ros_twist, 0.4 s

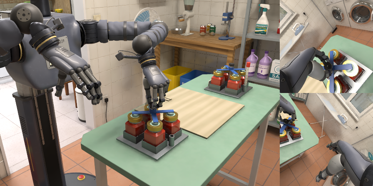R 490 -225 287, 1 0 -100, 94 34 0, 96, tips 15 -12 123, 21 106 124, 4 106 125, -13 107 122, -28 104 102. L 528 82 153, -1 0 -100, -91 42 1, 22, tips 17 -27 124, 24 -64 126, 6 -65 125, -10 -40 60, -21 -40 54. Base. Camera 990 -634 557, -54 74 -39, 81 59 -1

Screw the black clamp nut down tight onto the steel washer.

right_twist: {linear: {x: 0.000, y: 0.000, z: 0.000}, angular: {x: 0.00, y: 0.00, z: 0.00}}
right_gripper: {position: 0.096}
right_thumb: {thumb_x: 0.000, thumb_y: 0.000, thumb_z: 0.000}
right_index: {index_x: 0.000, index_y: 0.000, index_z: 0.000}
right_middle: {middle_x: 0.000, middle_y: 0.000, middle_z: 0.000}
right_ring: {ring_x: 0.000, ring_y: 0.000, ring_z: 0.000}
right_little: {little_x: 0.000, little_y: 0.000, little_z: 0.000}
left_twist: {linear: {x: 0.001, y: 0.001, z: 0.000}, angular: {x: 0.00, y: -0.01, z: -1.56}}
left_gripper: {position: 0.007}
left_thumb: {thumb_x: 0.000, thumb_y: -0.004, thumb_z: -0.003}
left_index: {index_x: 0.000, index_y: 0.004, index_z: -0.002}
left_middle: {middle_x: 0.000, middle_y: 0.002, middle_z: -0.002}
left_ring: {ring_x: 0.000, ring_y: -0.002, ring_z: -0.004}
left_little: {little_x: -0.001, little_y: -0.003, little_z: -0.006}
cmd_vel: {linear: {x: 0.000, y: 0.000}, angular: {z: 0.000}}
